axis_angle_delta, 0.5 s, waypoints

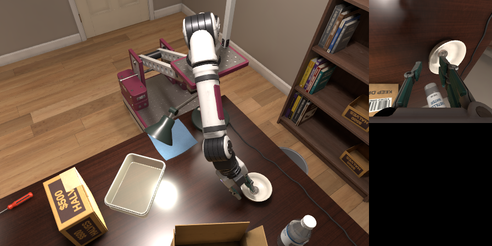R 932 -259 812, 31 32 -89, -4 94 33, 40. Camera 1156 -636 1640, -54 34 -77, 53 85 0

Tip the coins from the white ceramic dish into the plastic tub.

position: 0.8 0.8 -2.3; rotation: -0.67 -0.72 -0.17 0.2
